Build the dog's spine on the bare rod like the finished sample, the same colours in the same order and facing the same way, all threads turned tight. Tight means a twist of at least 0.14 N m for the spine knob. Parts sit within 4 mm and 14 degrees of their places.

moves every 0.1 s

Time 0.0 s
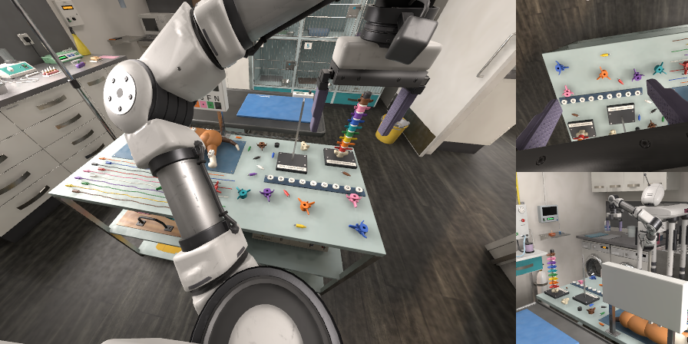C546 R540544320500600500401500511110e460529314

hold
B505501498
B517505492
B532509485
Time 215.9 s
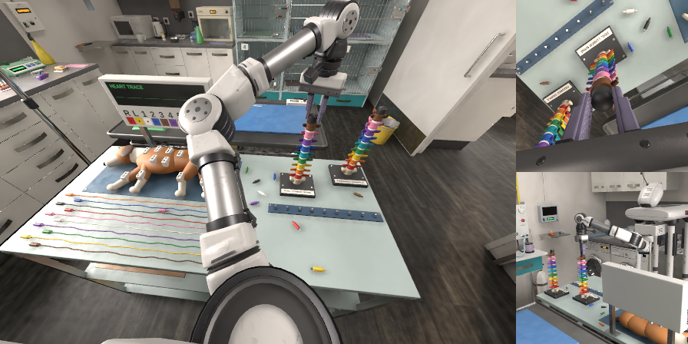C546 R544571377500600500413500550027e474547331

R500501503501519499500
hold
R501501502
R501501502500500500500
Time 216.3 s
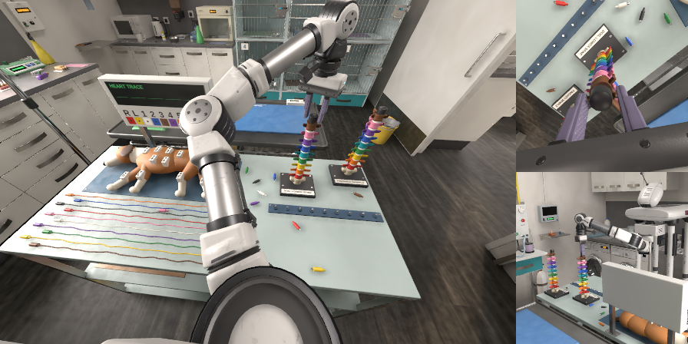C546 R544571378500600500419500559037e474548331

hold
hold
hold
hold
R500500500500485500500
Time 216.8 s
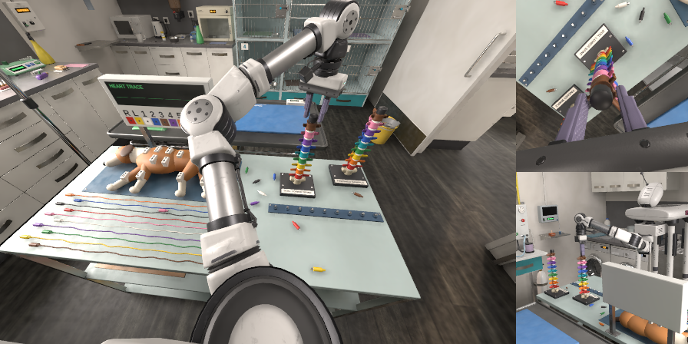C546 R544571378500600500419500559037e475548331

R500500500500468500500
R500500500500454500500
R500500500500447500500
R500500499500444500500
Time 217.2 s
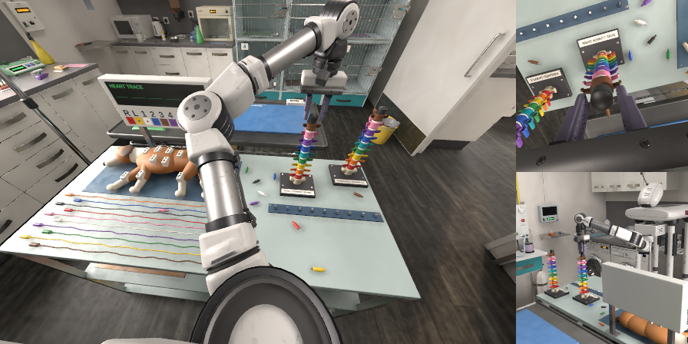C546 R544571378500600500400500503037e474545330

R500500500500443500500
R500500500500443501500
R500500500500443501500
R500500500500443500500
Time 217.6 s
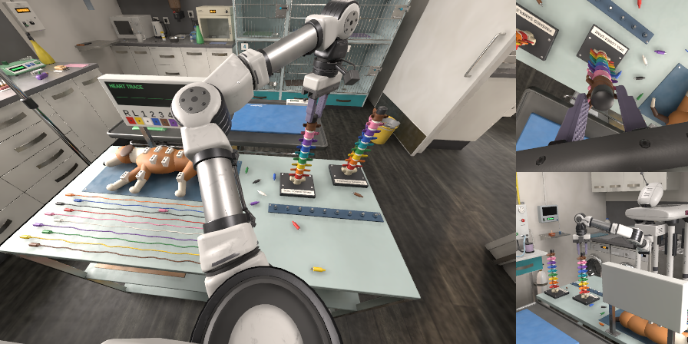C546 R544571378499600500430500429037e474540328

R500500500500443500500e499485491
R500500500500443500500
R500499500500442500500e500495497
R500500500500442500500
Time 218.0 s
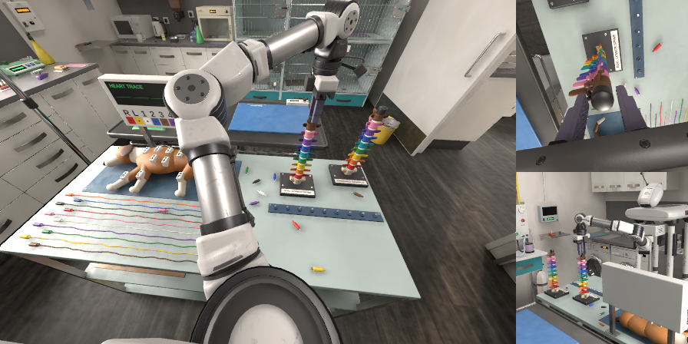C546 R544570378500600500505500400037e474535325

R500501500500443500500e499501501
R500500500500443501500e499501500
R500500500500443501500e500500500
R500500500500443501500e500501500
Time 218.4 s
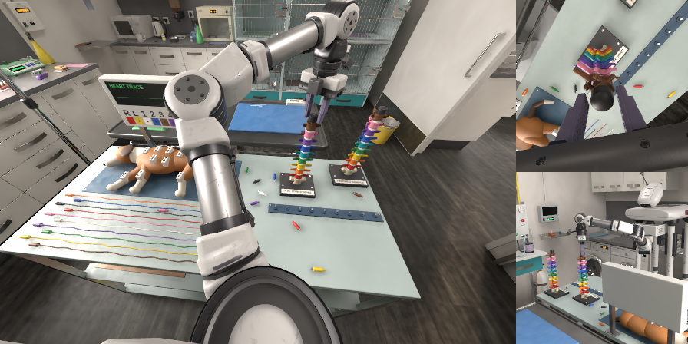C546 R544571378500600500577500437037e474535325

R500500500500443500500
R500500500500443500500e499502501
R500499500500442501500
R500501500500442501500e500502501
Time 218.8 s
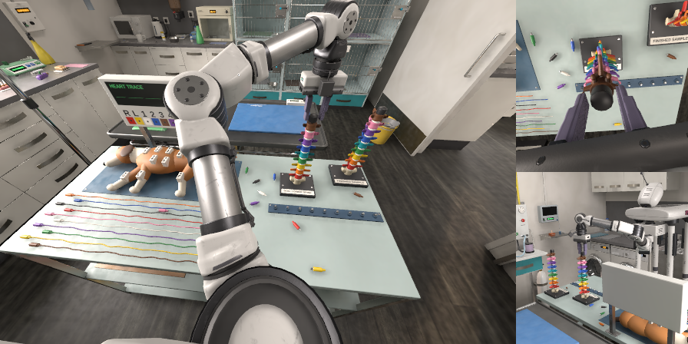C546 R544571378500600500599500514037e474535325

R500500500500443501500e500502500
R500500500500443500500e500500499
R500500500500443500500e500500500
R500500500500443501500
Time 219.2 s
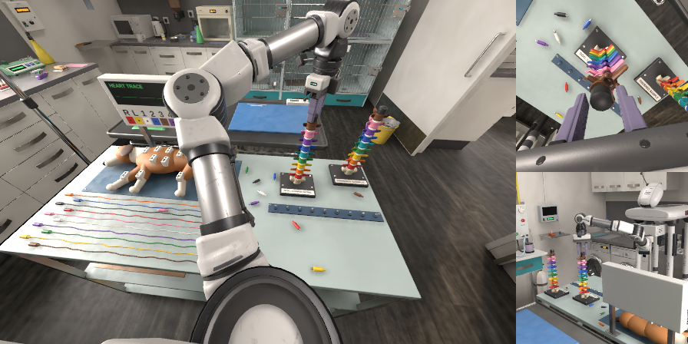C546 R544570378500600500556500583037e474535325

R500500500500445501500e500502502
R500499500500454500500
R500501500500466500500e499501500
R499500500500481500500
